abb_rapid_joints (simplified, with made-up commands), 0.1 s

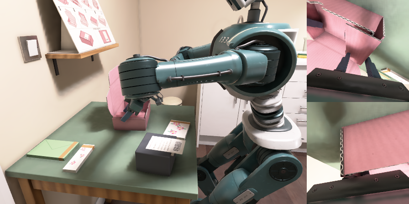R joints 73 40 -97 109 32 -62 76, 527 -119 803, 62 11 -77, -17 99 1, 13. L joints 90 34 -109 117 39 -65 115, 493 74 855, 63 -15 -76, -15 94 -30, 46. Torso joints 337. Base. Camera 186 785 1217, 23 -90 -37, -97 -24 -2
T_ROB_R: MoveAbsJ [72.9,40.0,-97.3,108.6,32.4,-62.0,76.4], v10, fine, tool0;
T_ROB_R: g_MoveTo 12.7;
T_ROB_L: MoveAbsJ [89.9,34.2,-109.3,117.4,38.5,-65.0,115.2], v10, fine, tool0;
T_ROB_L: g_MoveTo 45.9;
Set_torso [337.0];
Set_base [0.0,0.0,0.0];

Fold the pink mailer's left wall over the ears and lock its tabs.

T_ROB_R: MoveAbsJ [71.6,39.9,-97.8,108.2,30.0,-61.1,77.6], v80, fine, tool0;
T_ROB_R: g_MoveTo 12.4;
T_ROB_L: MoveAbsJ [91.2,26.8,-110.2,113.8,42.1,-73.2,112.8], v300, fine, tool0;
T_ROB_L: g_MoveTo 43.4;
